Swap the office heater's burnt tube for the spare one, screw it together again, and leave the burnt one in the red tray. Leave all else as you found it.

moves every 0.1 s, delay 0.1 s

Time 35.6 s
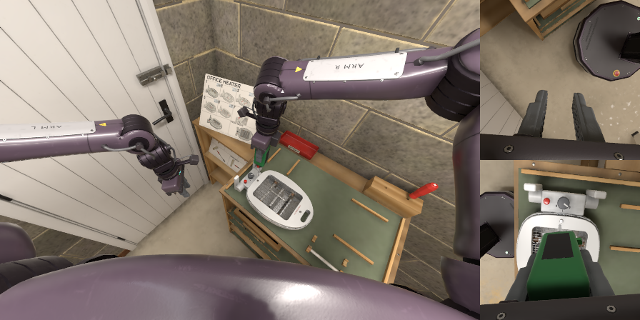C554 R519619342500600500551500586042e575524299 L448643318513599497517495402028e382543284 E505554

L483507491501495508500
L492503494
R501498498
hold
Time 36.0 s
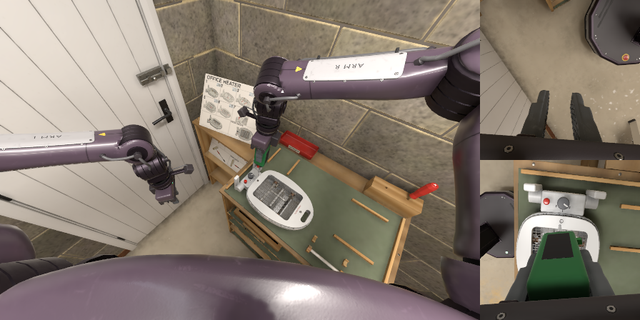C554 R519619342500600500551500586042e575524299 L439647314500600500526500404024e381544282 E505554

hold
R501506499
R502513499
R502516499
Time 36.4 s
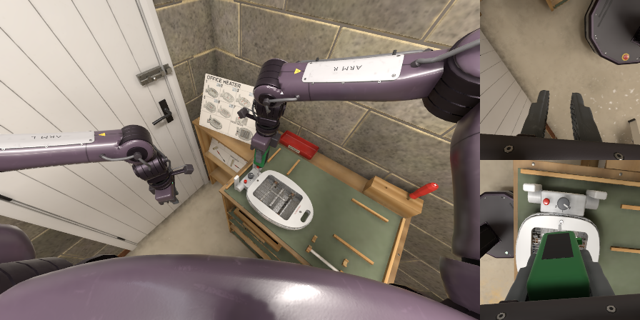C554 R519622342500600499551501586042e575525300 L439647314500600500526500404024e381544283 E505554

R502515500
R502512499
R502508498
R501506498
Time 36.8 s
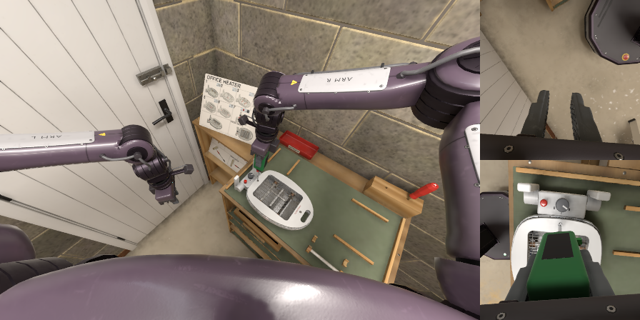C554 R519628343500600500551500586042e574529301 L439647313500600499526499403024e381544282 E505554

R500506498
hold
hold
hold
